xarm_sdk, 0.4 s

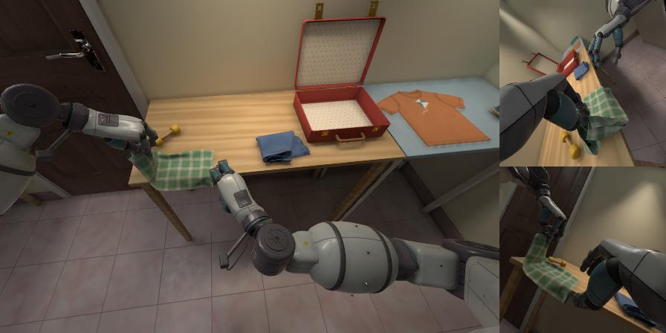R 529 49 72, 62 35 -70, 70 15 70, 55, tips 21 20 153, 30 96 154, 6 96 154. L 641 258 131, 23 -9 -97, -13 98 -12, 0, tips 19 -47 154, 30 -61 154, 3 -61 154. Base. Head -6 54. Camera 210 -8 599, 59 -6 -81, -10 -99 0
right.set_servo_cartesian([528.6, 48.6, 72.3, 135.2, -8.8, 110.9])
right.set_gripper_position(396)
right.move_thumb(21.2, 19.9, 152.7)
right.move_index(29.8, 95.5, 154.3)
right.move_middle(5.8, 96.1, 154.1)
left.set_servo_cartesian([641.3, 258.0, 130.5, -172.9, 12.3, -171.2])
left.set_gripper_position(0)
left.move_thumb(19.3, -46.9, 153.8)
left.move_index(30.5, -60.8, 154.4)
left.move_middle(3.1, -60.9, 154.5)
base.move(0.0, 0.0, 0.0)
head.move(-6.0, 54.0)

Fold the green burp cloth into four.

right.set_servo_cartesian([528.6, 48.6, 72.4, 135.2, -8.9, 110.9])
right.set_gripper_position(395)
right.move_thumb(21.1, 19.6, 152.6)
right.move_index(29.8, 95.3, 154.3)
right.move_middle(6.0, 96.5, 154.0)
left.set_servo_cartesian([641.2, 245.6, 139.8, -175.7, 12.9, -171.7])
left.move_thumb(25.6, -84.7, 137.2)
left.move_index(27.8, -36.8, 143.0)
left.move_middle(6.8, -49.2, 148.1)
